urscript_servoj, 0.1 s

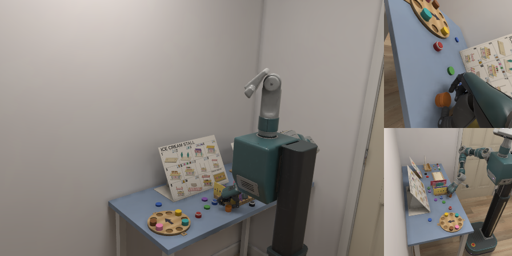R joints 45 68 -94 129 2 -51 52, 380 -178 22, 18 -23 -96, 80 60 0, 21, tips 17 21 107, 17 71 108, 6 44 66, -10 42 58, -22 41 53. Torso joints 752. Base. Camera -730 1030 910, 73 -62 -28, -64 -77 4
servoj([0.7817, 1.1893, -1.6417, 2.2552, 0.0320, -0.8931, 0.9017])
rq_move(199)
set_thumb([0.017, 0.021, 0.107])
set_index([0.017, 0.071, 0.108])
set_middle([0.006, 0.044, 0.066])
set_ring([-0.010, 0.042, 0.058])
set_little([-0.022, 0.041, 0.053])
set_torso([0.752])
set_base([0.000, 0.000, 0.0000])

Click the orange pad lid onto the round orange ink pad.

servoj([0.8544, 1.1501, -1.6644, 2.2507, 0.0954, -0.9269, 0.8859])
rq_move(184)
set_thumb([0.016, 0.018, 0.107])
set_index([0.016, 0.076, 0.108])
set_middle([0.006, 0.044, 0.071])
set_ring([-0.010, 0.042, 0.061])
set_little([-0.021, 0.040, 0.056])
set_torso([0.750])
set_base([0.000, 0.000, -0.0005])
